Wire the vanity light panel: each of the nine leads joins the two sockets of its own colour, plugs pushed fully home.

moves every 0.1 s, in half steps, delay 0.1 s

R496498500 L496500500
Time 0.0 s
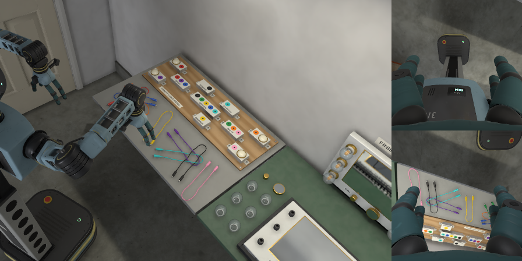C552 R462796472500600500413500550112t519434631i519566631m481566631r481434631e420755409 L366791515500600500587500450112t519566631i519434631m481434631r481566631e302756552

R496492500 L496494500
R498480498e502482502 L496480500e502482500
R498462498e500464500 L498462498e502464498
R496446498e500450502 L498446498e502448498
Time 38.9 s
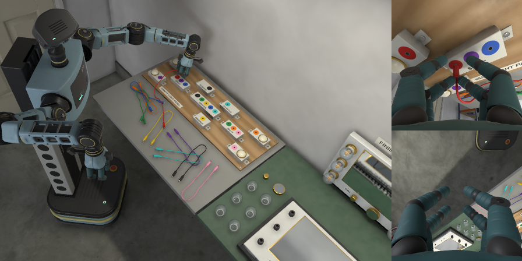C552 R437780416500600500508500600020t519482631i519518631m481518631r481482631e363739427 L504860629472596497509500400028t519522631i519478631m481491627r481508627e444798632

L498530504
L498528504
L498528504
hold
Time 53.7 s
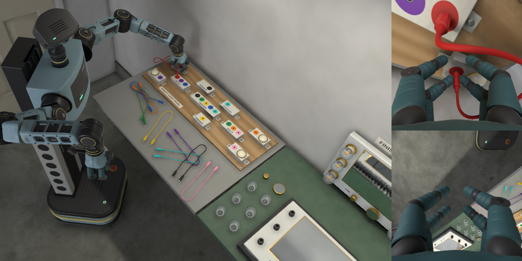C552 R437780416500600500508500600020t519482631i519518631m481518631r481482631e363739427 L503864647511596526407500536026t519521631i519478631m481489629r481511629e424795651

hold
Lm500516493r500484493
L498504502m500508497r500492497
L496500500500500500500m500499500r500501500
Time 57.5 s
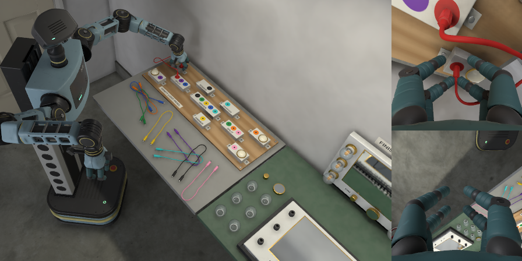C552 R436780416500600500508500600020t519482631i519518631m481518631r481482631e363739427 L503861648512595527407501536032t519524631i519476631m481491626r481507625e424795651

L498500502
L498492502
L498484500
L498484500
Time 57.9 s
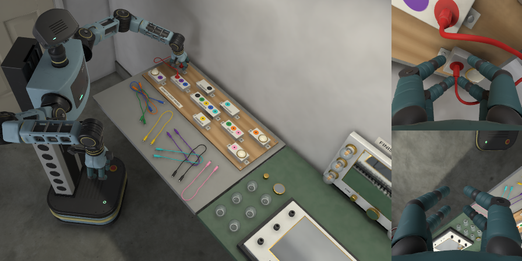C552 R437780416500600500508500600020t519482631i519518631m481518631r481482631e363739427 L503860648511596527407500536032t519524631i519476631m481491627r481507626e424794652

hold
Lr500484491
hold
hold
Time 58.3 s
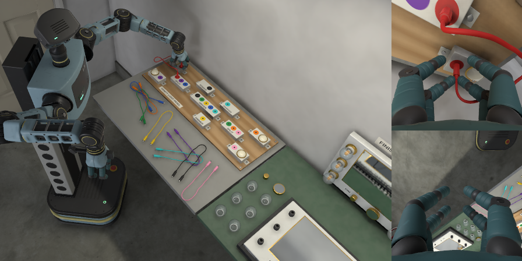C552 R437780417500600500508500600020t519482631i519518631m481518631r481482631e362739427 L503859648510596526407500536032t519524631i519476631m481491628r481508628e424794652

hold
L498494498t500502500i500498500m500494501r500506501
L496494500m500477504r500523504
L496496500m500474504r500527504
L496498500m500483503r500518503
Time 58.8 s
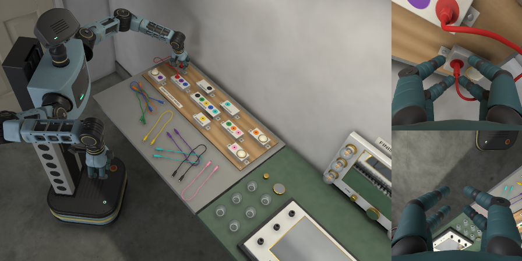C552 R437780416500600500508500600020t519482631i519518631m481518631r481482631e362739427 L503859648510596526407500536035t519525631i519474631m481481630r481518630e423794652

L498492502m500496500r500504500
L500476500m500503500r500497500
L498446498
L494420490498502502500m500503500r500497500
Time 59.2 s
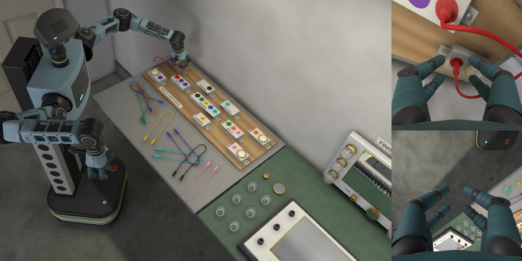C552 R437780416500600500508500600020t519482631i519518631m481518631r481482631e363739427 L503856648510596526407500536036t519526631i519474631m481472632r481528631e423793652

L488404470492506504500
L479400448486510506500
L471412422478516510500
L465428404474520514500e506482498
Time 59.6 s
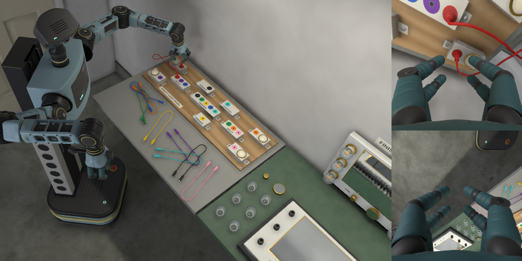C552 R437780416500600500508500600020t519482631i519518631m481518631r481482631e363739427 L501843644510597522408500539036t519526631i519474631m481474632r481526631e422790653

L461450392470524516500e512488494
L461464386470524518500e518492490
L459474384468524520500e524496486
L459480382470524520500
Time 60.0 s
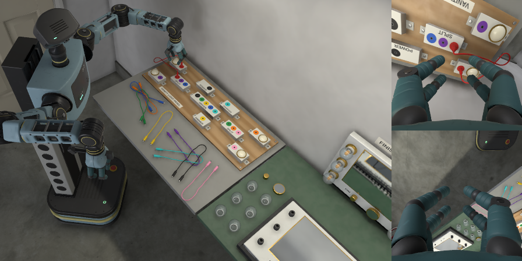C552 R437780416500600500508500600020t519482631i519518631m481518631r481482631e363739427 L495832626503600506414500550036t519526631i519474631m481474632r481526631e423787653

L459482380470520522500
L461482380470516522500
L461482380470512522500
L463484380470508522500
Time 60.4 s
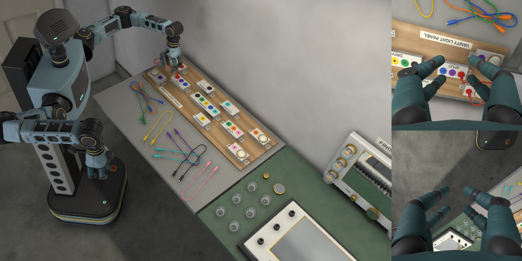C552 R437780416500600500508500600020t519482631i519518631m481518631r481482631e363739427 L488829606491599489420499561036t519526631i519474631m481474632r481526631e428788650

L463484380470502524500
L465484380470496524500
L465484380470490522500e530512470
L465484380470486522500e526514472
